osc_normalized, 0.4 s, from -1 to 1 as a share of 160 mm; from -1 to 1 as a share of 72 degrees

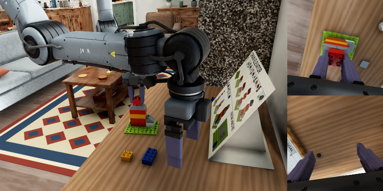R 600 -240 958, 0 0 -100, 0 100 0, 94. L 288 68 874, 0 0 -100, 94 35 0, 30. Base. Camera 743 -628 1266, -48 78 -41, 86 50 -5

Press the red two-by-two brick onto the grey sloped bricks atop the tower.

[0.000, 0.000, 0.000, 0.000, 0.000, 0.000, -1.00, -0.001, 0.005, 0.006, 0.000, 0.000, 0.000, 1.00, 0.000, 0.000, 0.000]
